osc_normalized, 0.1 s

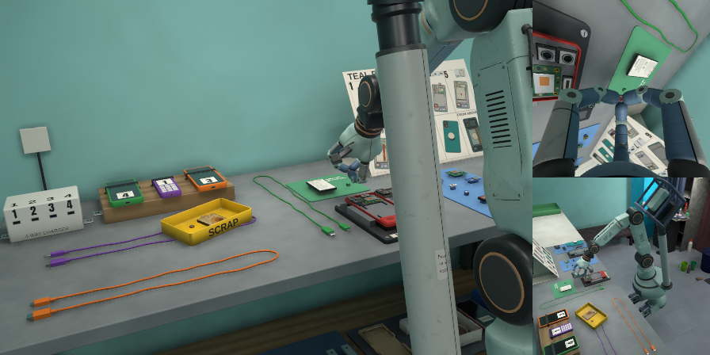R 532 -34 68, 57 -4 -82, 81 -10 57, 6, tips 0 -11 132, 9 6 132, -10 6 132. Base. Camera -443 540 440, 89 -33 -32, -37 -93 -6

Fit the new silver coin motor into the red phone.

[-0.103, 0.028, -0.014, 0.002, 0.099, 0.025, 1.00, 0.000, 0.000, 0.000, 0.000, 0.000, 0.000, 0.000, 0.000, 0.000, 0.000, 0.000, 0.000]
